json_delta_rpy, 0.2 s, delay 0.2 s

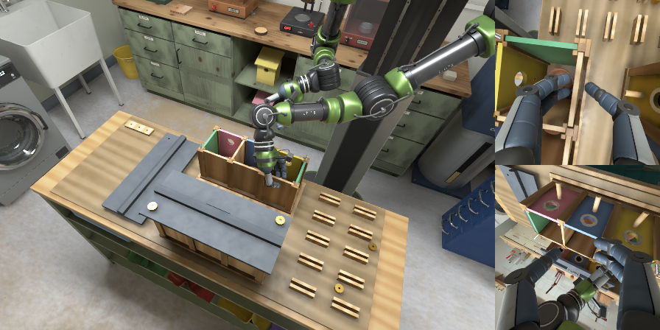R 385 -266 270, 58 -22 -78, -31 83 -47, 50, tips 0 -34 145, 12 33 147, -12 33 146. L 539 -137 183, -19 39 -90, 97 23 -10, 21, tips 0 20 145, 12 -18 147, -12 -18 147. Base. Camera 1060 54 936, -53 -32 -78, -56 82 4

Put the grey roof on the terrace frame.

{"right": {"position": {"x": 0.2, "y": 0.4, "z": 0.0}, "grip": 0.40}, "left": {"position": {"x": -2.8, "y": 46.2, "z": 10.2}, "rotation": {"roll": 3.4, "pitch": -6.7, "yaw": 1.3}, "grip": 0.18}}
